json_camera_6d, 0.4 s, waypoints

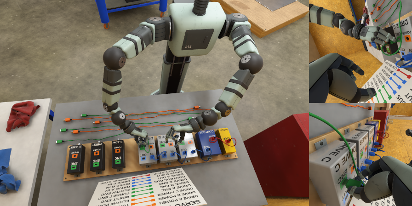R -63 223 857, 8 94 32, 99 -11 8, 6, tips 13 26 105, 13 51 105, 6 38 53, -8 36 47. L 78 182 737, -42 90 7, 91 43 1, 20, tips 12 -17 105, 12 -62 105, 5 -36 62, -8 -34 55. Base. Camera 1778, 4 -49 -87
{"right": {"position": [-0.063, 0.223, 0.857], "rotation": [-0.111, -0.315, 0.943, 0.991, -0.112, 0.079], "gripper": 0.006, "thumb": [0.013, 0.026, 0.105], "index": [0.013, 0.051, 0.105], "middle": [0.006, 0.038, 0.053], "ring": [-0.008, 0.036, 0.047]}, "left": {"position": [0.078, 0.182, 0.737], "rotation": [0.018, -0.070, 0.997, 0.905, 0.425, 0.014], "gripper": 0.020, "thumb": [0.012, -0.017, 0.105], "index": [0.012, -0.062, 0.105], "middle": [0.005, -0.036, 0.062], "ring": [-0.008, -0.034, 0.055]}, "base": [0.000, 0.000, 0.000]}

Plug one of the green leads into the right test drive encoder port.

{"right": {"position": [-0.063, 0.224, 0.860], "rotation": [-0.111, -0.318, 0.942, 0.991, -0.112, 0.079], "gripper": 0.000, "thumb": [0.015, 0.040, 0.100], "index": [0.015, 0.037, 0.100], "middle": [0.006, 0.038, 0.053], "ring": [-0.008, 0.036, 0.047]}, "left": {"position": [0.078, 0.182, 0.737], "rotation": [0.018, -0.071, 0.997, 0.905, 0.425, 0.014], "gripper": 0.020, "thumb": [0.012, -0.017, 0.105], "index": [0.012, -0.062, 0.105], "middle": [0.005, -0.036, 0.062], "ring": [-0.008, -0.034, 0.055]}, "base": [0.000, 0.000, 0.000]}
